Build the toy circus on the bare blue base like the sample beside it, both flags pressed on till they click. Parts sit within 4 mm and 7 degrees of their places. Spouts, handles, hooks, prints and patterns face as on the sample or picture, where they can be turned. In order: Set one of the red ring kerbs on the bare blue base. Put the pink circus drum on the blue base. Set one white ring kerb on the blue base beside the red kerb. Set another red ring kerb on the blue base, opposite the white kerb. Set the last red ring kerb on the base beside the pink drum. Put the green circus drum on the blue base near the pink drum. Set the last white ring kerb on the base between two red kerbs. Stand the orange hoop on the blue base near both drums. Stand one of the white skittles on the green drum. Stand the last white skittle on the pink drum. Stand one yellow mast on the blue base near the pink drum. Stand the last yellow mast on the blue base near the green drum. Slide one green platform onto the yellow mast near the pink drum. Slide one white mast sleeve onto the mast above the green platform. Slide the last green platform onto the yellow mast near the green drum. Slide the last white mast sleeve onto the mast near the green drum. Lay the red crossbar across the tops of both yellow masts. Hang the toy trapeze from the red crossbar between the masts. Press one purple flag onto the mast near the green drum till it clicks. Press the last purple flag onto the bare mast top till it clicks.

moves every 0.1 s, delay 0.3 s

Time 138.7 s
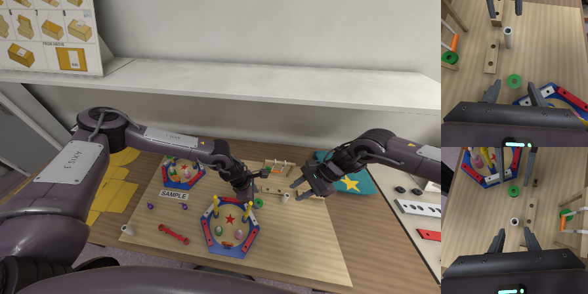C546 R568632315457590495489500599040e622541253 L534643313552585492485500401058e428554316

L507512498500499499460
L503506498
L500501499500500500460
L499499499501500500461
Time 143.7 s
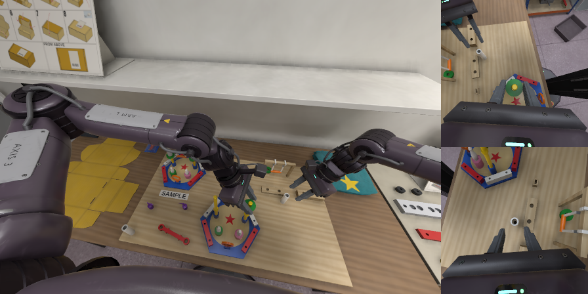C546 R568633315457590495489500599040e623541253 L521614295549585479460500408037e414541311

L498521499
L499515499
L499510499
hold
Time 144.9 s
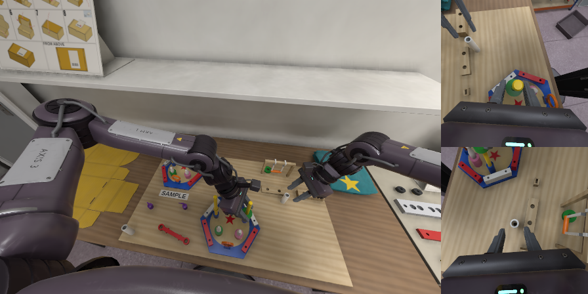C546 R566638315457590495489500599040e622543255 L521629295548585479460500408045e416547312

R496505499
hold
hold
hold
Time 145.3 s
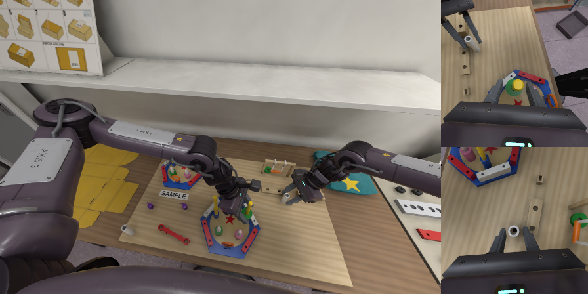C546 R563644315458590495489500599022e621546257 L521629295548585479460500408051e416547312

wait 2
R499492498 L496494500
R496484497500499500500 L494487502
R486473494500497500500e498488501 L492478506
R476466489500496500500 L490472511500499499460
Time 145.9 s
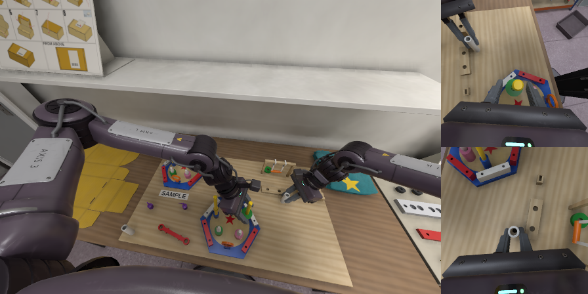C546 R563642315458590495489500599018e621545257 L520627295548585479460500408051e415546312

R470463486500495500500 L487474520499499498460
R466463484500494500500 L485482531499499498460
R465464484500494500500 L484494541499498498500e488496493
R465464484499494500500 L484506546499498497461e491501496
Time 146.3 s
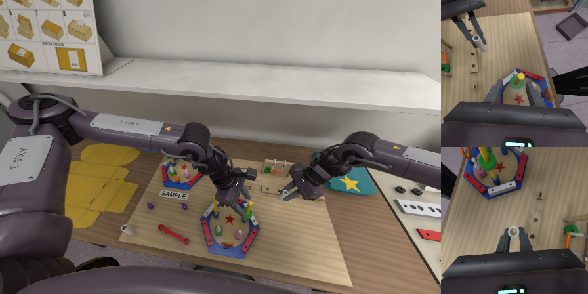C546 R554629311458590493483500599018e621540256 L517618301550584479461500408051e409542309

R465464484499494500500 L487513547499498497500e498507500
R464464484500494500500 L492517547499497497500e507509504
R465465483500494501500 L500520546499497497500e515511509
R467466484500494501500 L510520544499497496500e522513513
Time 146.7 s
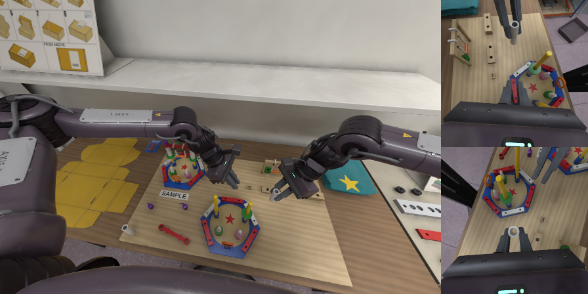C546 R539614304459591489474500597018e619535259 L511619320554582479463500407011e405543307

R471473486500495500500 L521521539499496496500e531516514
R476480488500495500500 L531520534499496497500
R484491492 L539519528499497497500
R492500495499499501500 L544519521499497497500
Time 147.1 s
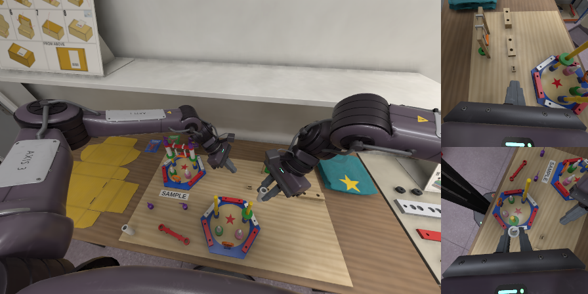C546 R523599297461591486465500594018e614528264 L516630342560577480468500405000e414549311

L548516517500497497500
L549514514500497497500
L546512512500497497500
L540511510500498497500
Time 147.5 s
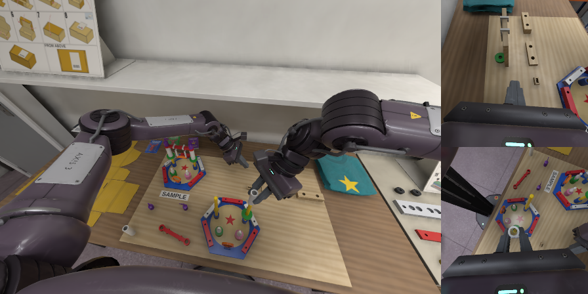C546 R520599295460590484463501593018e612527266 L533638351563575480471499404000e434557316

L529508507
L518505503500499499500
L507502500
L501499499
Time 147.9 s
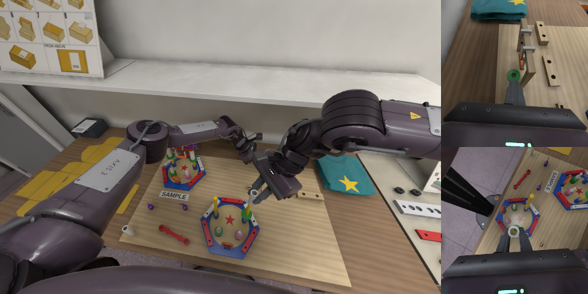C546 R520599295460590484463500593018e611527266 L550643357567572481474499404000e454564314

hold
hold
R499500499
hold
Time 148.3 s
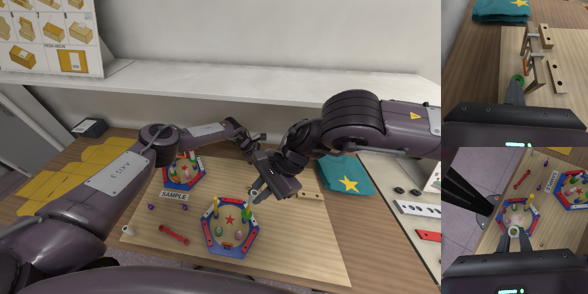C546 R520599295460590484463500593018e612527266 L552644357567572482474499403000e457565314

L499499498
R499500498
hold
L498499498
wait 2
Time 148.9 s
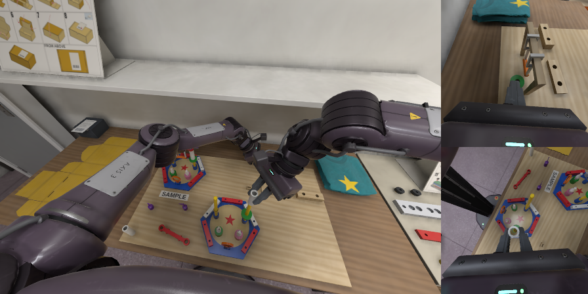C546 R520599295460590484463500593018e612527266 L552644357567572482474499403000e457565314

R499501499
R499502500
R498503500501500500500
R498504499
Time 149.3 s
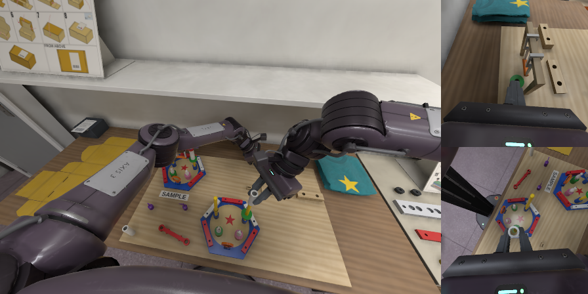C546 R520599295460590484463500593018e612527266 L552644357567572482474499403000e457565314

R499505499 L499499498
R499504499
R499504499
R499504499
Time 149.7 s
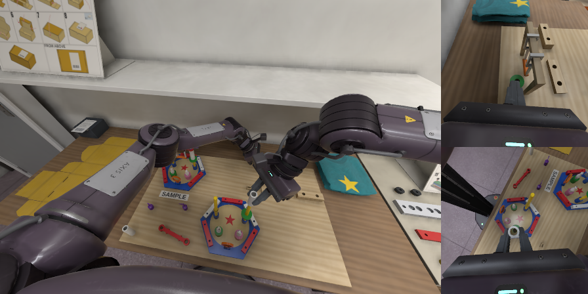C546 R520601295460590485463500593018e612528266 L552644357567572482474499403000e457565314

R498504499
R498504499
R499503499
hold
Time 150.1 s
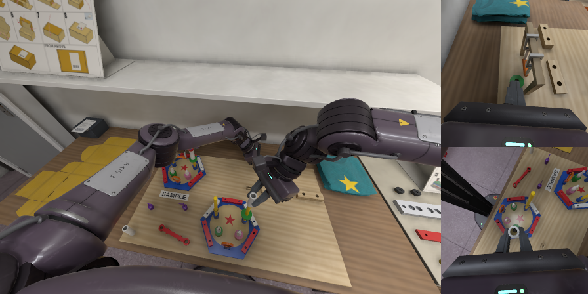C546 R520603295460590485463500593018e612529267 L552644357567572482474499403000e457565314

hold
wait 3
R499499500
hold
hold
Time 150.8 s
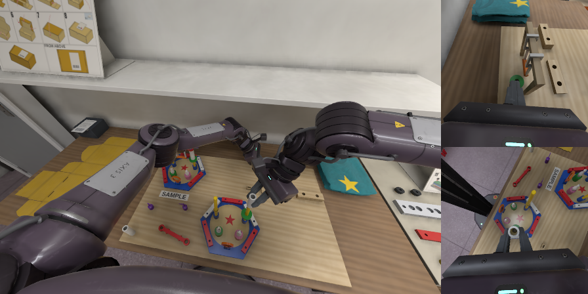C546 R520604295460590485463500593018e612530267 L552644357567572482474499403000e457565314

R499507499e498507502 Le500505500
R499515499
R499522499
R500527500
